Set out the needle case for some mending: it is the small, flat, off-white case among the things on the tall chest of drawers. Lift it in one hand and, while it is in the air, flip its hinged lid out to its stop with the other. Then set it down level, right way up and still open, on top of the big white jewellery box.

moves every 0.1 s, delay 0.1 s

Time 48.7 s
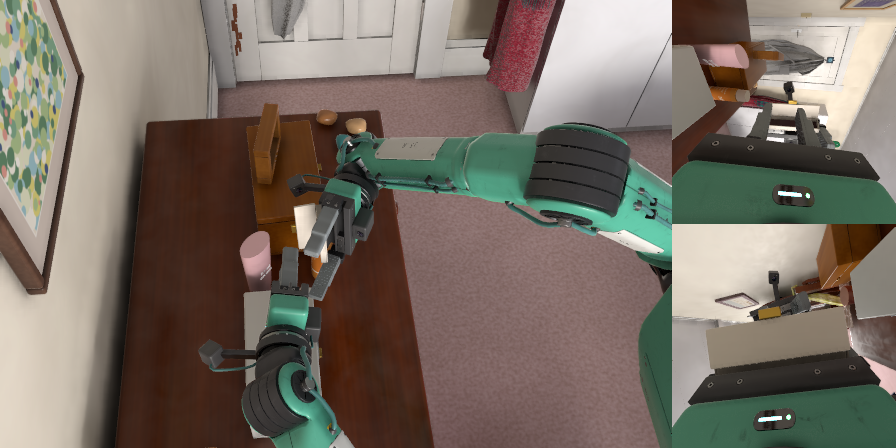C553 R497706384465497406499600497099e572653384 L488711394507515599515402514035e546740285

R509497499498497508500e494505501 L502490513503518498500
R507497498499498507500 L502490510503516498500
R505498498500499505500 L503493508502512498500
R504498498 L503496504501506499500
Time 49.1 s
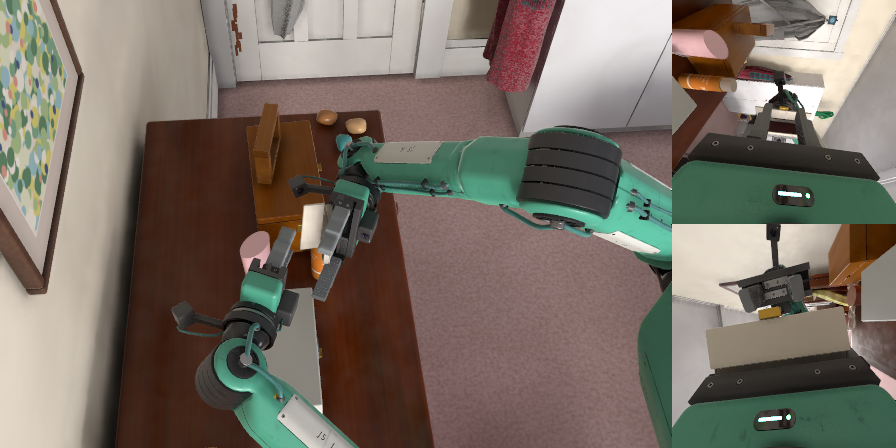C553 R500706384469491405488599495099e571654384 L487708400533510594513401506035e546728302

hold
L501499497500500500500
hold
hold
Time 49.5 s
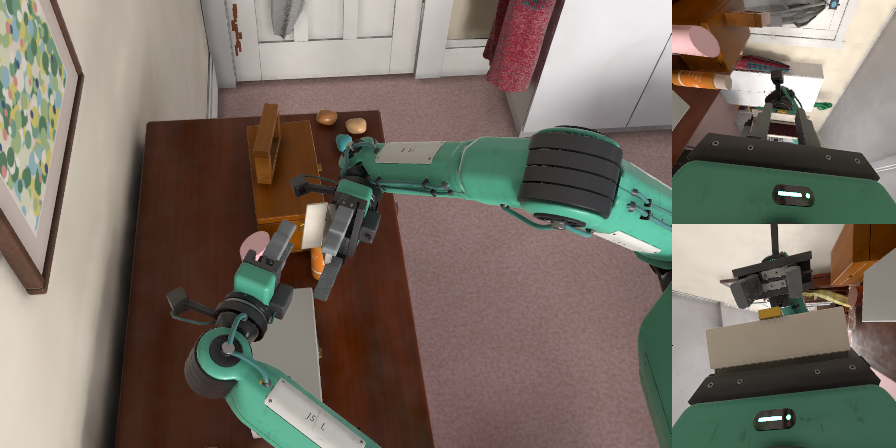C553 R500706383469491405487599495099e571654384 L487707400535510593513401505035e546726305

L503499499
hold
L504500500500500500497
L506500504
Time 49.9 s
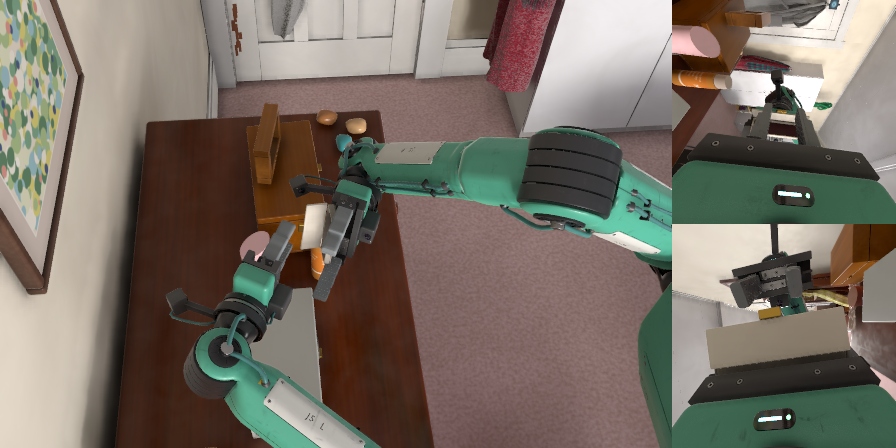C553 R500706383469491405488599495099e571654384 L488707401535510593513401505032e546727304

L507500507500500500497
L508501509
L508501509
L507501508
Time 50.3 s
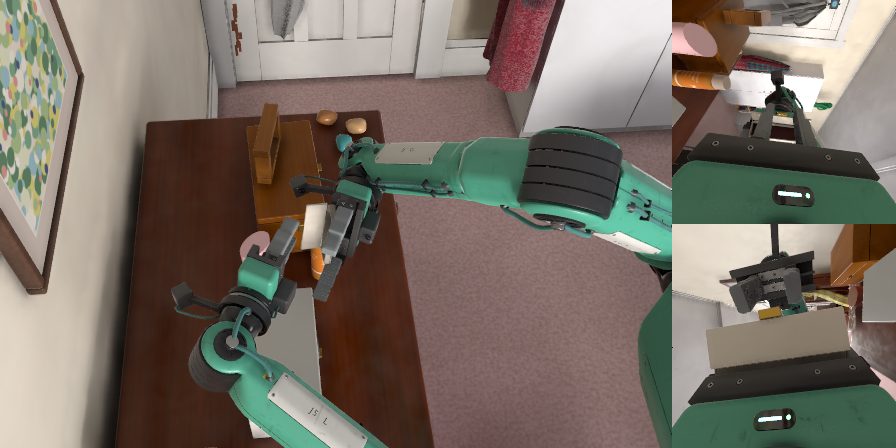C553 R500706383469491405488599495099e571654384 L489708404535510593513401505029e547728306

L506500504
hold
L502499498501500500497
hold
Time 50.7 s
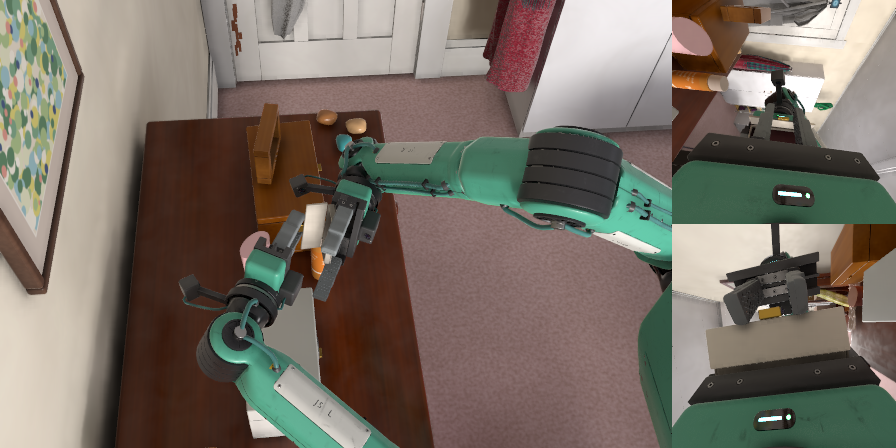C553 R500706383469491405488599495099e571654384 L491708406535510593513401505028e547728307

L502498499500500500474
hold
hold
R502499499500500500500
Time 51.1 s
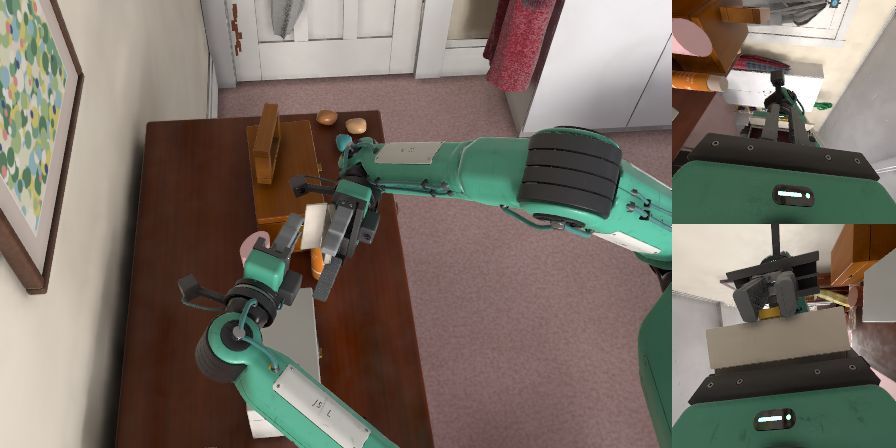C553 R500706383470491405488599495099e571654384 L490708407536509593513401505015e547728307

hold
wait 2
L503499498
L503499497
hold
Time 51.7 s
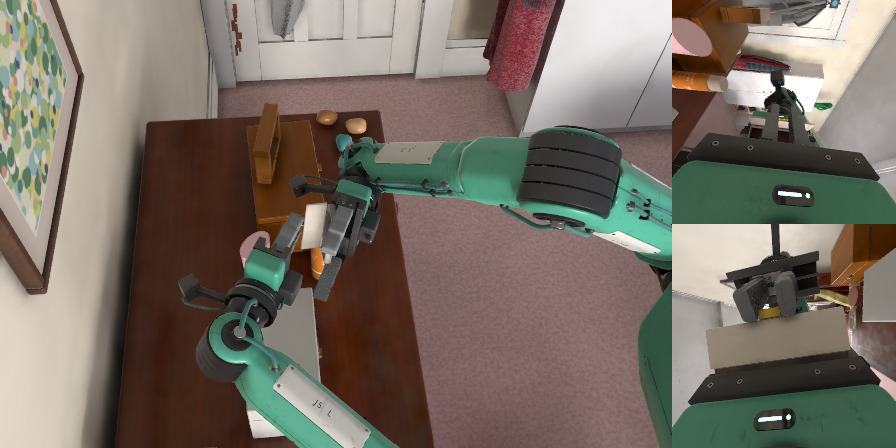C553 R500706383469491405488599495099e571654384 L491708406535509593513401505015e547728306

hold
R501499499
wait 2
L503498500
L503499503
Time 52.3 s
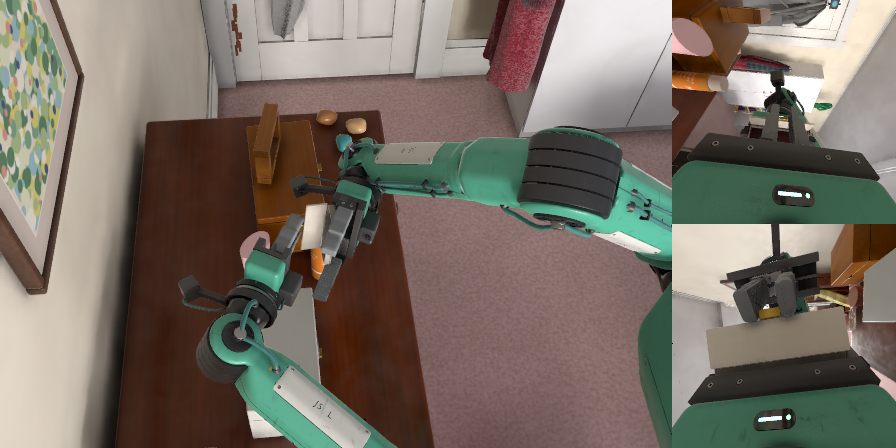C553 R500706383469491405488599495099e571654384 L490708406535509593513401505015e547728307

L503499504
L503499505
hold
hold
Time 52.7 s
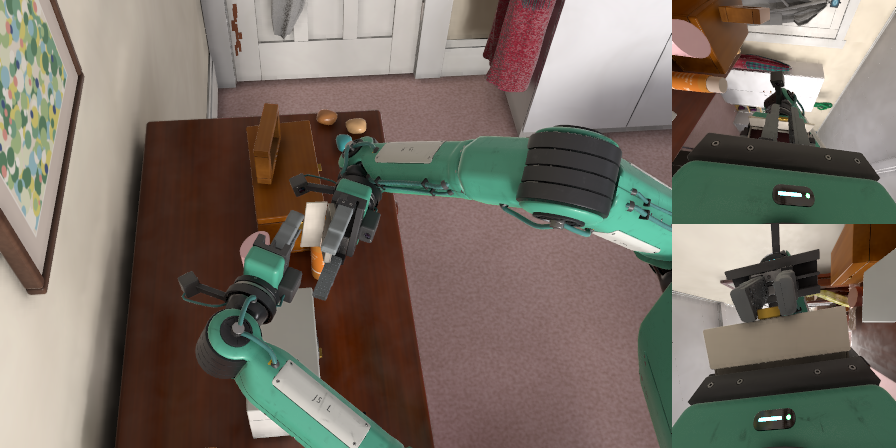C553 R500706384469491405487599495099e571654384 L490708408536509593513401505015e547727309

hold
L503499498
R502499497500499500511 L503499497
hold
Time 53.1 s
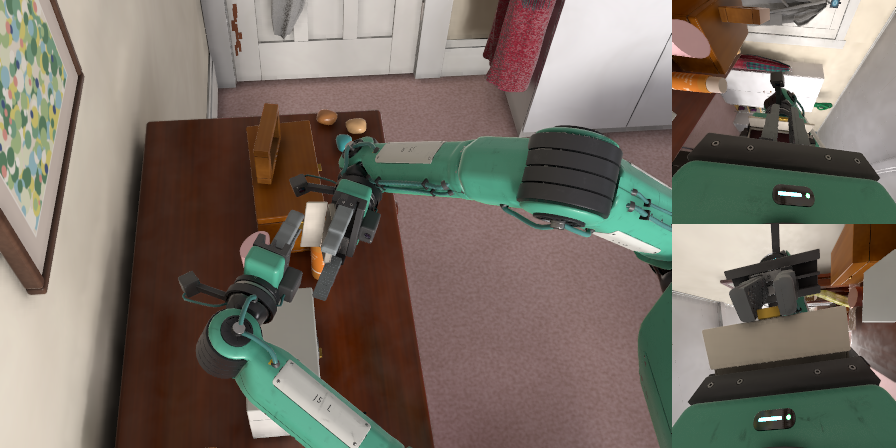C553 R500706383470491405487599495110e571654384 L490708407535509593513401505015e547727308

R501499498500500500500
hold
R503499500
R508500504 L502499498
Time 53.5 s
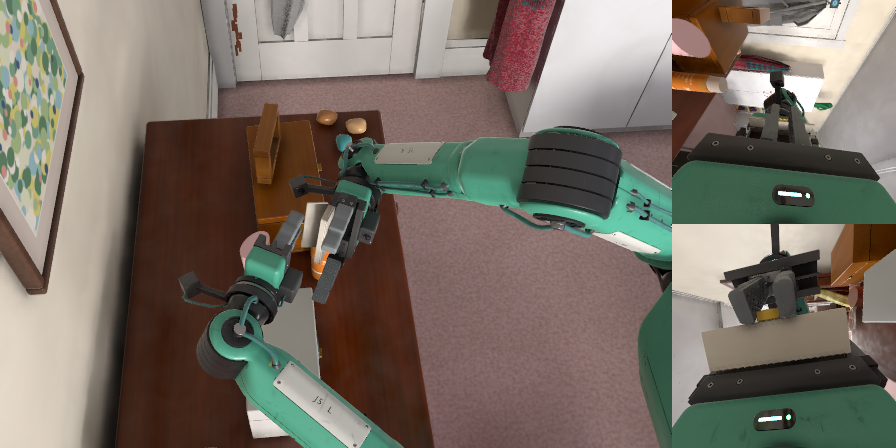C553 R500706384469491405487599495110e571654384 L491708408535509593513401505015e547728308

R515501510501500500500e502495511
R525502518502500499500e507488522
R533502525503500499500e510484529 L503498499501500503500
R538501532506499498500e512483529 L504498499506501516500
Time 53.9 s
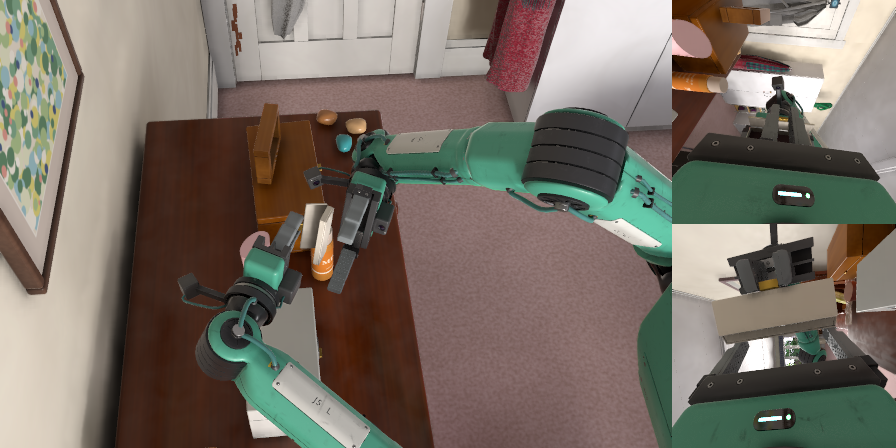C553 R511707393469495405489599498110e574649392 L490708407535510593517401504015e547728308

R538501536510499497500e518479534 L503499499512503529500
R539501539512499496500e524477540 L502500498515503536500
R538501540512499496500e521482531 L502499498515503538500
R536501537511500497500 L502498498515503538500
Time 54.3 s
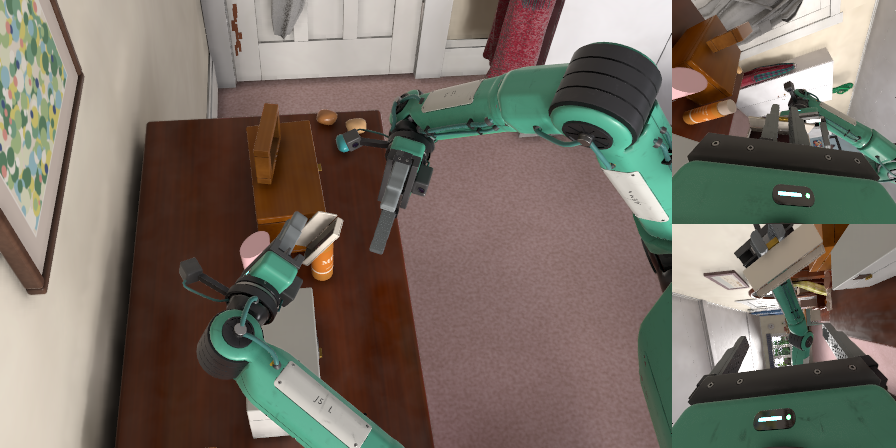C553 R524708408469509405493599512110e584639406 L491708408535510593559420486015e547729308

R532500531510500497500 L501499497514503535500
R524500522507499497500e510494513 L499501494506498523500
R515499515505499498500e513493519 L497503492497492511500
R508499507e509496514 L496505490493488506500
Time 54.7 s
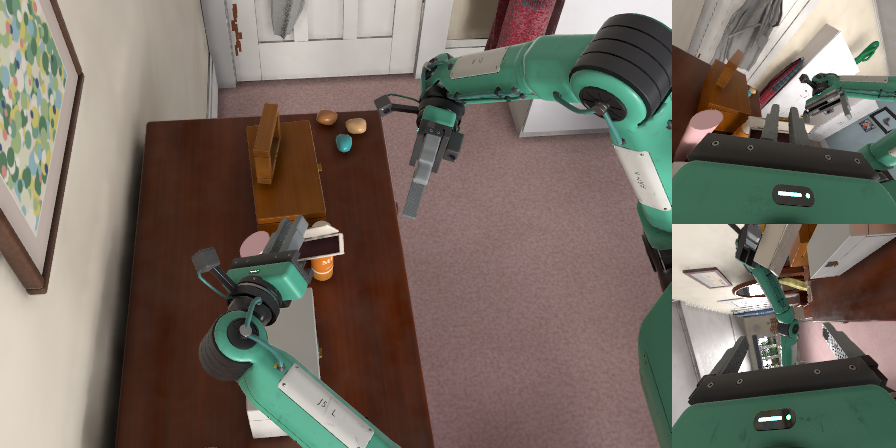C553 R534708420470521407497597523110e589636411 L489709406528514595583447483015e547731304

L496505489491486505500
L494506488490484505500
L493506487490484505500
L493506487490485505500
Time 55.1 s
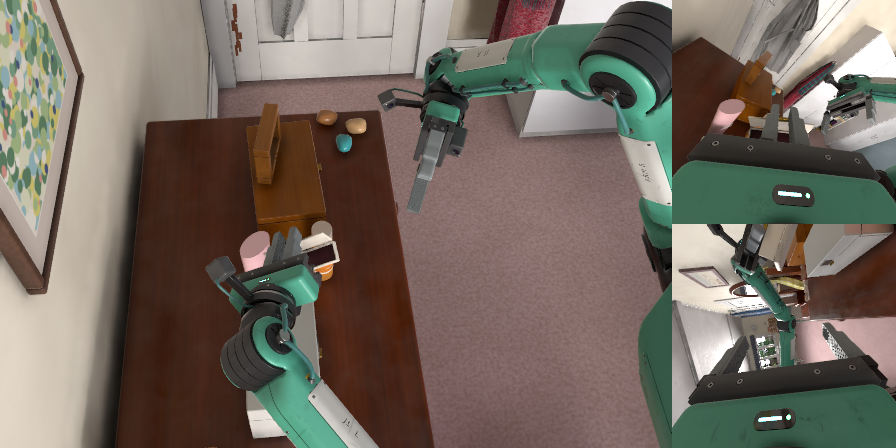C553 R535708420470522407497597524110e591635412 L486712402505529596588453509015e545734291

R502499500 L494506488490484506500
L494505488490484506500
L494505487491484505500
L494506486491485505500
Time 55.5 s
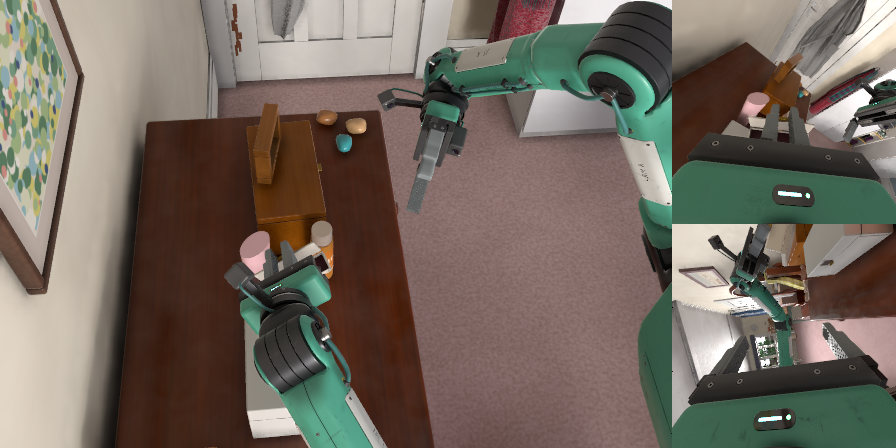C553 R535708420470521407497597523110e590635413 L483715396478543587585465539015e544729280

L493507486490485506500e500486486
L493508486490484505500e500485490
L493510486490484505500e500485491
Re496501500 L494513486490484505500e500487493
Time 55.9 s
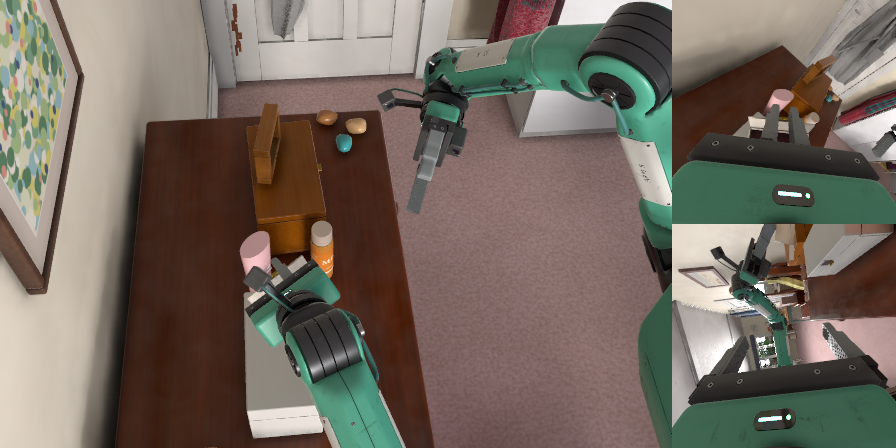C553 R535708420470522407497597523110e590635413 L480719391458552575577477559014e545722274

L494516485490484505500
L494517484490484506500
L495518485490485506500
L496518487491487505500
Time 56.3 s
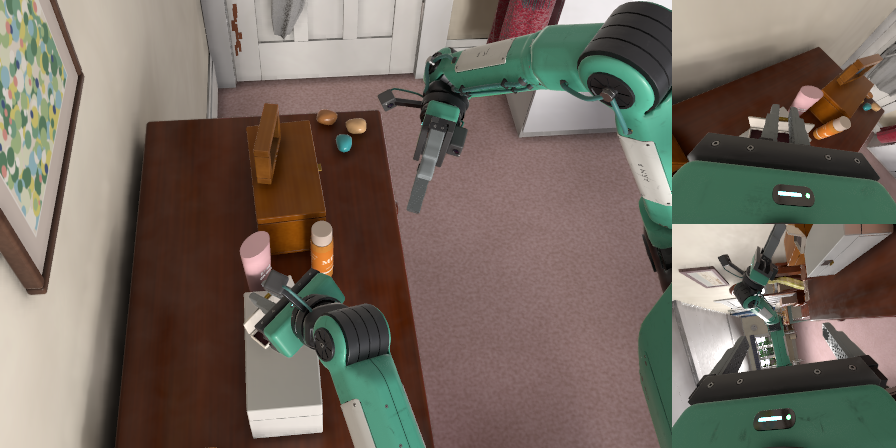C553 R535708420470522407497597523110e590635412 L477727385439557555563493578014e545718272

L497513489493489503500
L499507493
L501501497499498501500
hold
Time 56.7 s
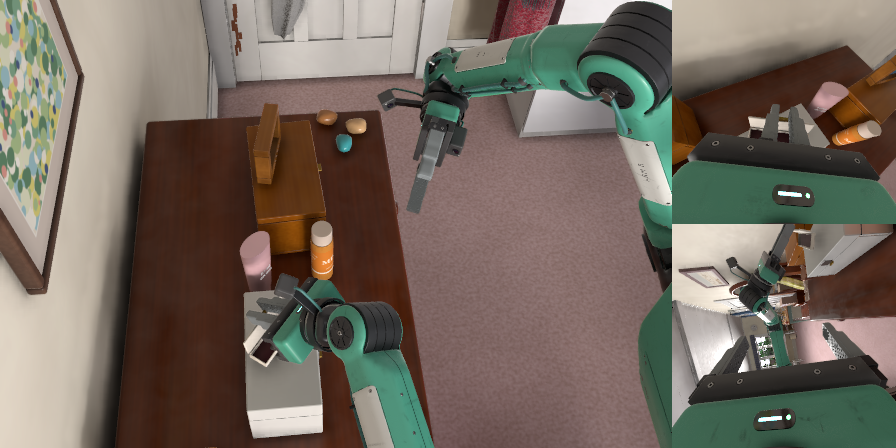C553 R535708420470521407497597523110e590635412 L476730383432558545555500584014e545717273

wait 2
L501499499
hold
L500500500
hold
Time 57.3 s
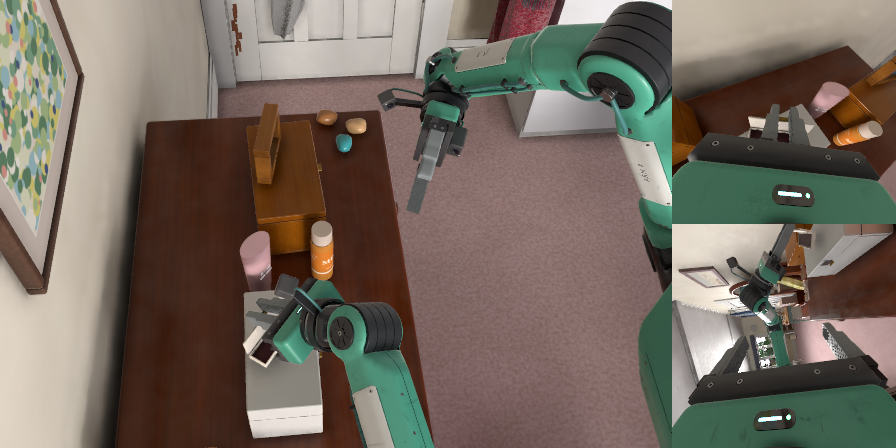C553 R535708420470522407497597523110e590635412 L475731383432558545555500584014e545717273

hold
hold
L502504499499500499500
L502509499499500498500
L502513500498500497500
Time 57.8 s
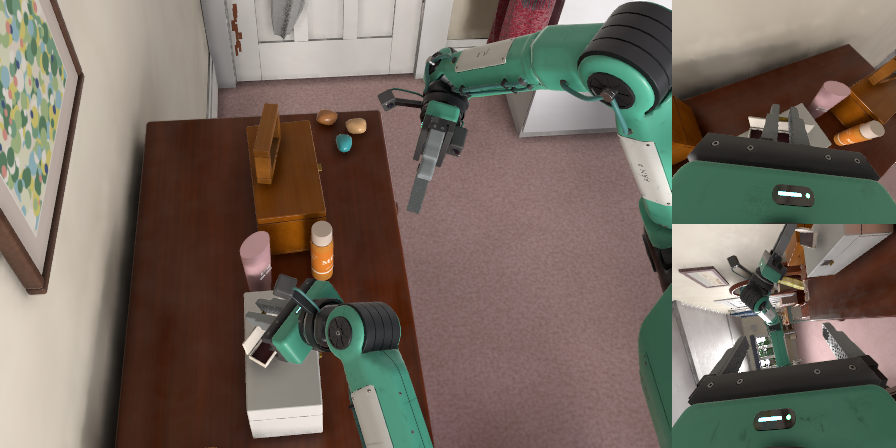C553 R535708420470522407497597523110e590635412 L475733383433559544555500584014e545718274

L502512500
L504509499499500499500
L505506497
L504504496
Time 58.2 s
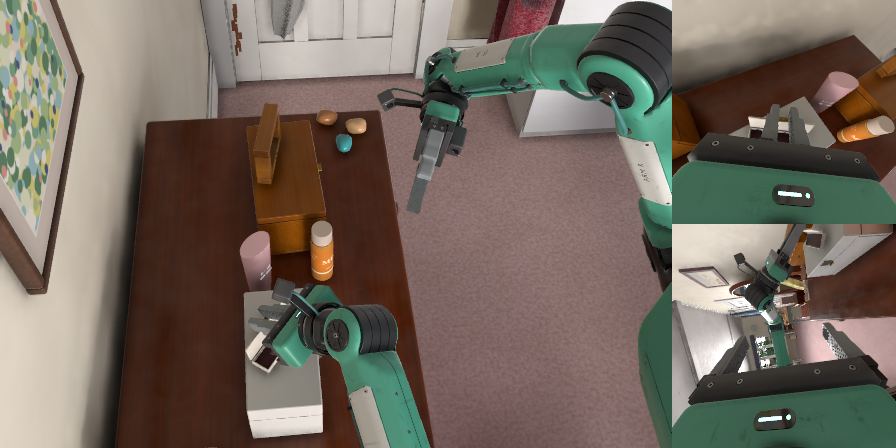C553 R535708420470522407497597523110e590635412 L476737383434562543555500584014e545720274

L504503497
L503502498
hold
hold
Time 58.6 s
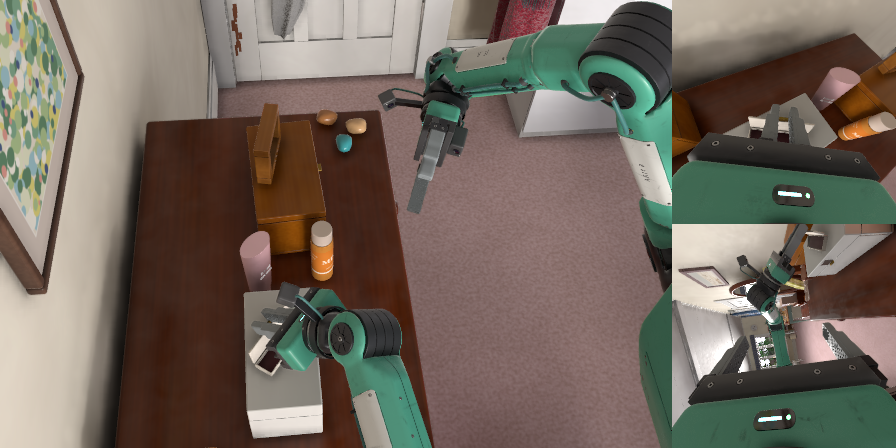C553 R535708420470522407497597523110e590635412 L477738383434561543555501584015e545720273

L501500499
L501499499500500499510
hold
L501499499501500500515
hold
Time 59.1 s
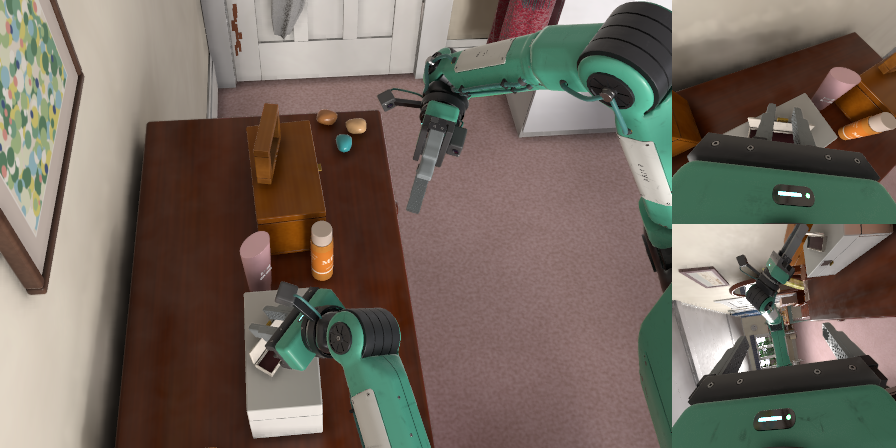C553 R535708420470522407497597523110e590635412 L477738383434562543555500584031e545720273

L502496498500500500509
L503491497
L505485496500500500520
L509475494
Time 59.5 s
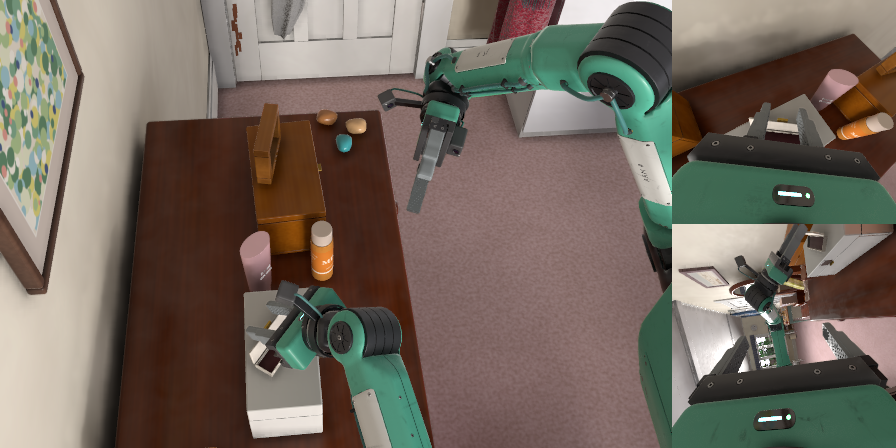C553 R535708420470522407497597523110e590635412 L477735382434562543555500584060e545719273

L513466491500500500525
L517459489
L519457487500500500522
L519460488
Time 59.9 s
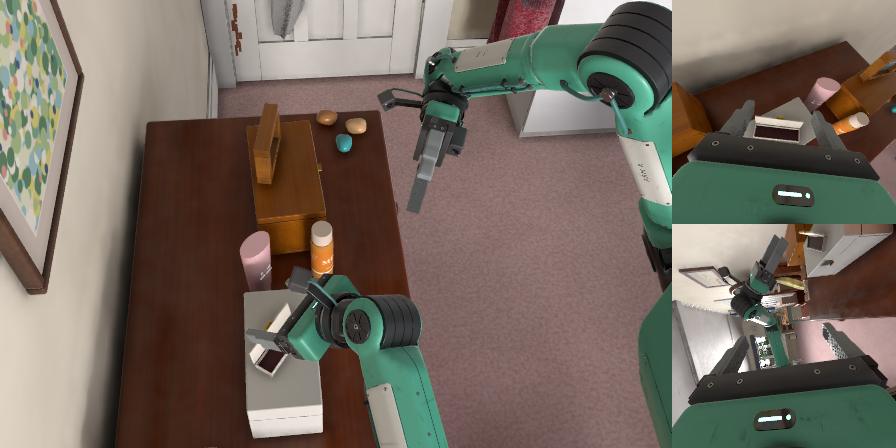C553 R535708420470521407497597523110e590635412 L484717378434562543555500584102e546711269

L516464490500500500507
L512474493
L507482494
L504491496
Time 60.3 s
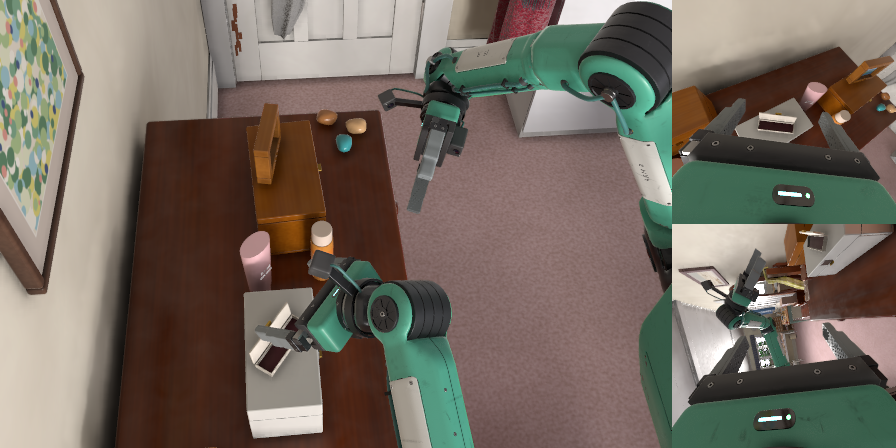C553 R535708420470522407497597523110e590635412 L488708376434562543555500584110e547704267

hold
hold
hold
hold
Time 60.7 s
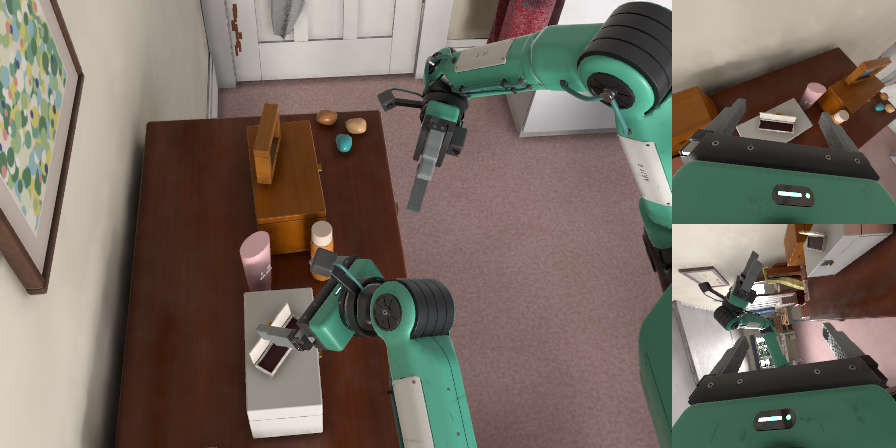C553 R535708420470522407497597523110e590635412 L488707375434562543555500584110e547704267

hold
hold
hold
hold
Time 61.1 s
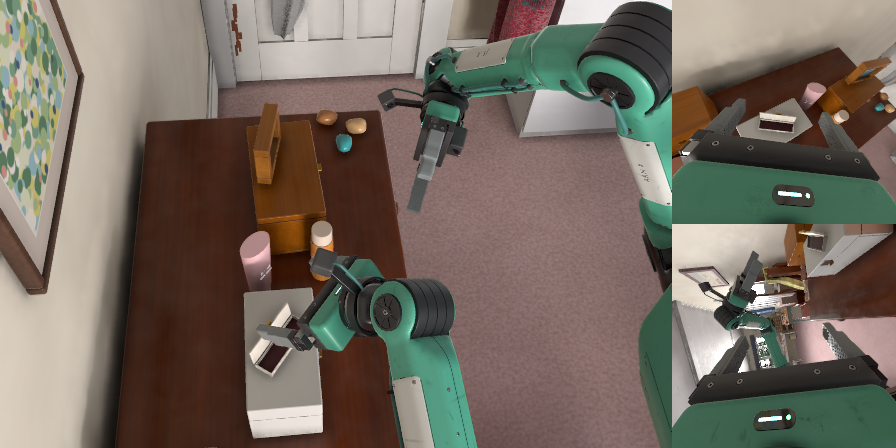C553 R535708420470522407497597523110e590635412 L488707375434562543555500584110e547704267

done
